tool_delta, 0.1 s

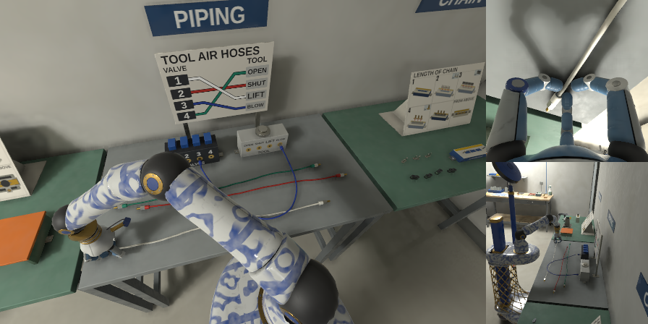R -444 755 241, -6 100 0, 16 1 -99, 16, tips 0 -16 132, 14 8 132, -14 8 132. Base. Camera 1605, 0 76 65, 100 0 0

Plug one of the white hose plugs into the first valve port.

R500500500500500500492t500504500i496498500m504497500 B500500500
